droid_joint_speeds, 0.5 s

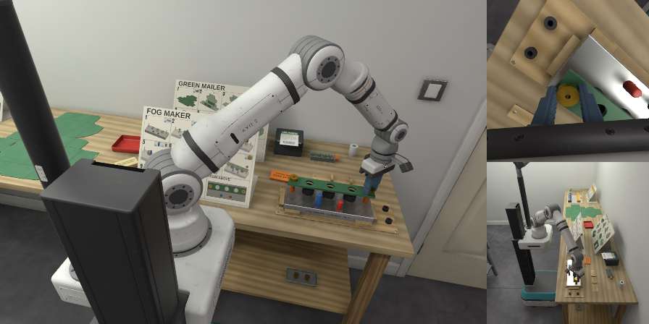R joints 55 50 82 0 48 81, 419 -519 96, 0 0 -100, -69 72 0, 28. Torso joints 588. Base. Camera -433 -248 734, 81 15 -57, 20 -98 3

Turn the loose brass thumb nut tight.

[0.00, 0.00, 0.00, 0.00, 0.00, 0.00, 0.66, 0.000, 0.000, 0.000, 0.000]
